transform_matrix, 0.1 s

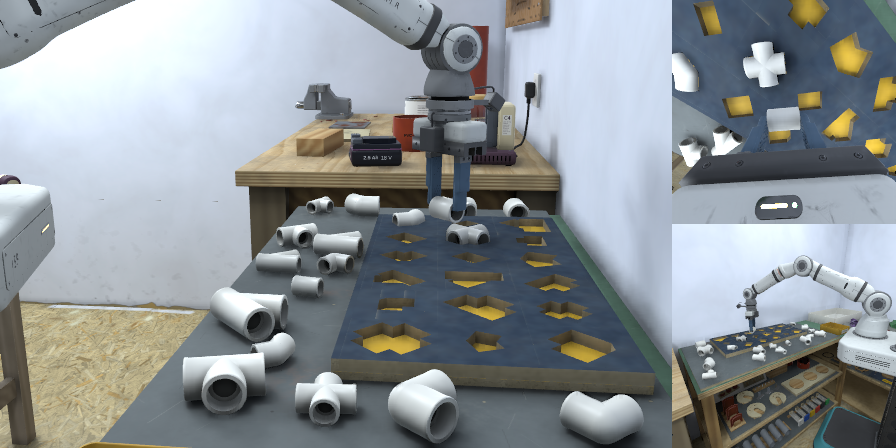R 744 162 118, 0 0 -100, 44 -90 0, 44. Base. Camera 404 -880 349, 16 96 -24, 99 -16 -1
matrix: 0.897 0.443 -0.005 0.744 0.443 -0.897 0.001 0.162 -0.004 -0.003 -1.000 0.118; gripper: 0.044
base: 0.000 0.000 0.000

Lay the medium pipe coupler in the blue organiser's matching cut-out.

matrix: 0.885 0.466 0.003 0.767 0.466 -0.885 -0.001 0.122 0.003 0.002 -1.000 0.103; gripper: 0.034
